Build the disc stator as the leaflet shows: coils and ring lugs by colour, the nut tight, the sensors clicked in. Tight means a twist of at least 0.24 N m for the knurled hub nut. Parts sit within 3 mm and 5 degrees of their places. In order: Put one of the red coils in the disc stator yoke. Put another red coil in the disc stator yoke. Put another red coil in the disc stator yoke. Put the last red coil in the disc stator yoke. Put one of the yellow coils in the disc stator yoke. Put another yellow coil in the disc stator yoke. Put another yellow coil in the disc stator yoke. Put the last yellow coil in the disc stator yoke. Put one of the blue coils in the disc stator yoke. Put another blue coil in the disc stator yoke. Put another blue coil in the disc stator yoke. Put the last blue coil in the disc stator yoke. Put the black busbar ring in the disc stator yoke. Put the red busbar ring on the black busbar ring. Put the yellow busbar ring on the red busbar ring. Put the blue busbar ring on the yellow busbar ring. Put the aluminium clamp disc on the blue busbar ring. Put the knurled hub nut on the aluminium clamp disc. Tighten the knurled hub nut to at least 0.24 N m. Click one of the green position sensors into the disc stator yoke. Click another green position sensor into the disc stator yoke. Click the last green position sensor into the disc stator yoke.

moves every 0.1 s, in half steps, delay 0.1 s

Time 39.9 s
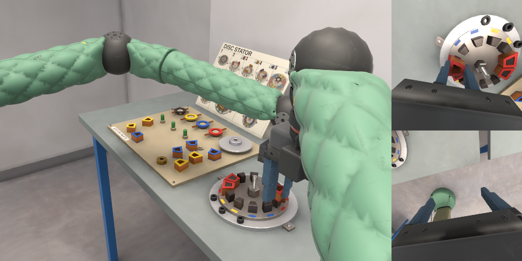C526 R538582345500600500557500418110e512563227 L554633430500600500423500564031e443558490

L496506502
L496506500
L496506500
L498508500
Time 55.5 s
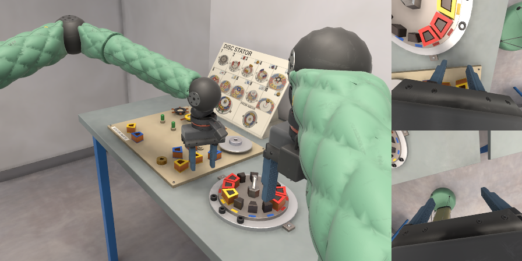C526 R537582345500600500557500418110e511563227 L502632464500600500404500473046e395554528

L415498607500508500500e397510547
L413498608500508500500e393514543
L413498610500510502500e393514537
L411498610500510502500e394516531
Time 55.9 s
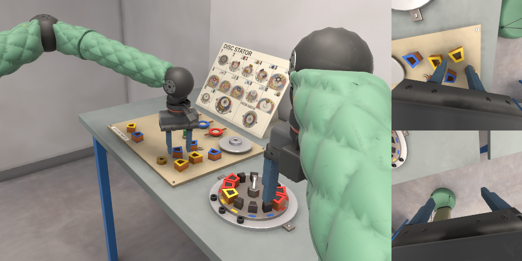C526 R538582345500600500557500418110e511563226 L485632486500600500402500480046e371555538

L413498608500508500500e396518525
L413498608500508500500e392516521
L413498608500508500500e395516515
L413496608502508500500e401516510
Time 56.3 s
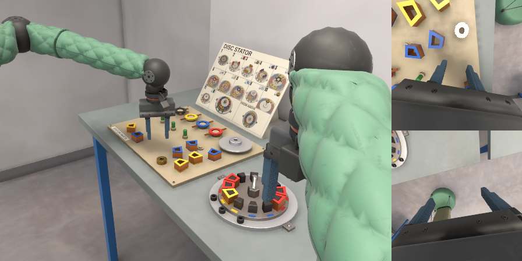C526 R538582345500600500557500418110e511563226 L467632509500600499401500486046e345558543

L413496608502508500500e401518506
L415498607500510500500e412518500
L415500605500508502500e414522498
L430498586500506502500e440514496
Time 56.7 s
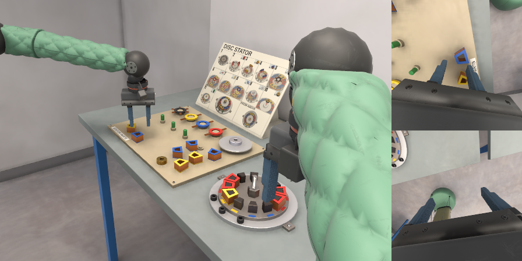C526 R537582345500600500557500418110e511563226 L449632531500600499400500492046e323562543

L450498563502506500500
L474500532
L491500509
hold
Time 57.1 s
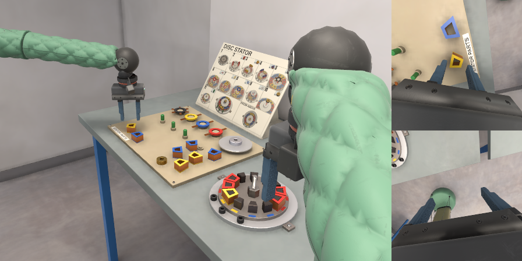C526 R537582345500600500557500418110e511564227 L442633540500600500400500495046e316563542

hold
hold
hold
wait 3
L500496498
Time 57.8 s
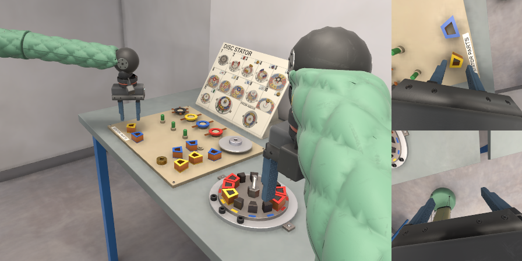C526 R537582345500600500557500418110e511564227 L442633540500600500400500495046e316563542

hold
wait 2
L498498500
L498502502
L498520502
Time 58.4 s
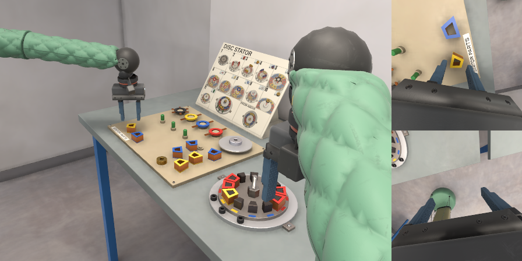C526 R537582345500600500557500418110e511564227 L442633540500600500400500495046e316563542

L498538500
L500542500
L498534500
L498520500
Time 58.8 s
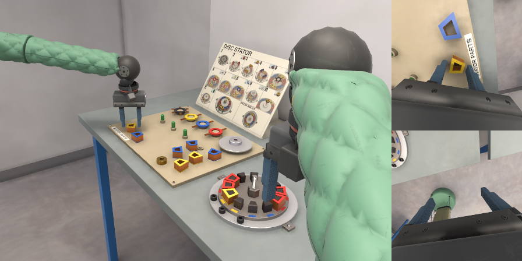C526 R538582345500600500557500418110e511564227 L443641540500600500400500495046e317566543

L498510498500500500460
L498504498500500500460
L498500500500500500460
L498498500500500500468
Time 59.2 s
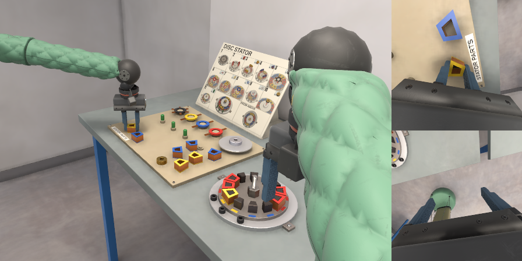C526 R537582345500600500557500418110e511564227 L443643540500600500400500495031e317567543

hold
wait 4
L498482500
L498462500e508486501
L498440498e508476499
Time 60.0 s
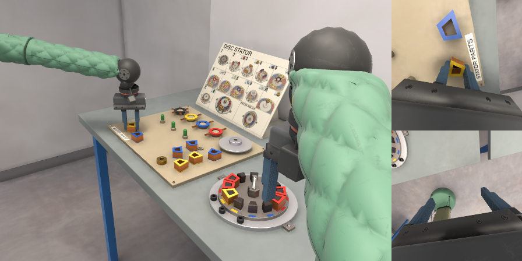C526 R538582345500600500557500418110e511563227 L443640541500600500400500495031e317565543

L505430492
L528450474500498500500
L557476452500496500500
L583496431500494500500e604484507
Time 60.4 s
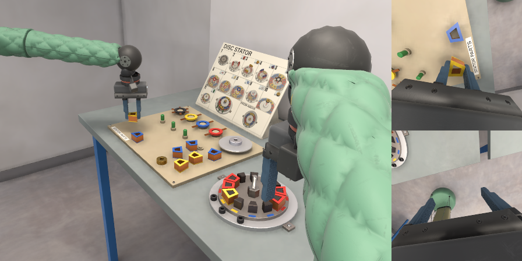C526 R537582345500600500557500418110e511564227 L449630535500600500400500493031e323561543

L598496418500492500500e618484504
L604496411500492500500e633480497
L604498411500492500500e633488491
L604494411500492498500e633490485
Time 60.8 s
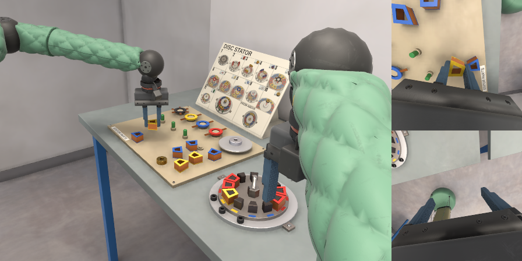C526 R538583345500600500557500418110e511563227 L467630520499600500401499488031e341558543

L602496411500492498500e634494479
L602496413500492498500e632494473
L604496413498492498500e635498465
L604496413498492498500e633502459
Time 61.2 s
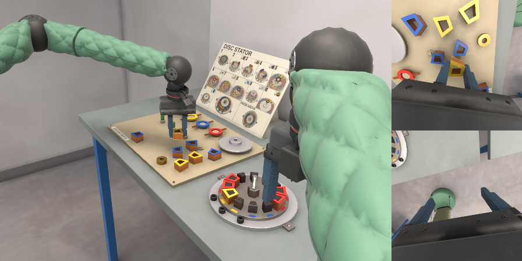C526 R538583345500600500557500418110e511563226 L493630499499600500402499482031e373555537

L604498413500492498500e631504453
L602496415500492498500e632504445
L604496413500492498500e628506438
L602494415500494498500e621506434
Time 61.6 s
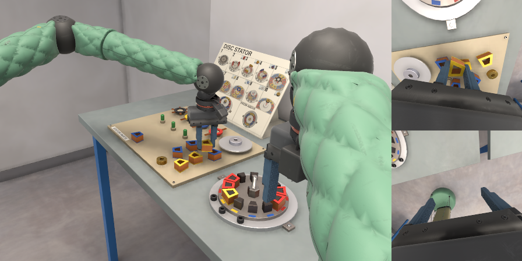C526 R538583345500600500557500418110e511563226 L515630481500600500403499476031e399554527

L600496414500494498500e619510428
L600496414500492500500e615516421
L602496415500492500500e618518412
L602496415500492498500e614522405
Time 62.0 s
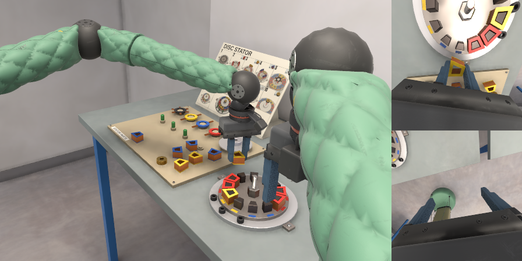C526 R538582345500600500557500418110e511563227 L537630463499600500404499471031e422555511

L602496415500492498500e609524399
L581498431500494498500e588522412
L562498446500496498500e569518424
L530508476
